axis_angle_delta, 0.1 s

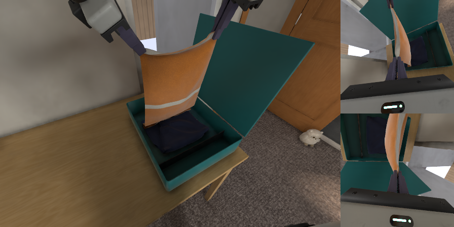R 624 -266 1205, 44 5 -90, 86 27 44, 3. L 543 -12 1206, 52 -39 -76, -86 -28 -44, 4. Base. Head -11 45. Camera 150 -16 1340, 70 -14 -70, -20 -98 0

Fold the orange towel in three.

right position: -0.7 -0.3 0.2; rotation: -0.96 0.26 0.04 0.5; gripper: 0.4
left position: -0.7 -0.3 0.2; rotation: 0.22 0.98 0.04 0.3; gripper: 0.4
base: 0.0 0.0 0.0
head: -0.1 0.1
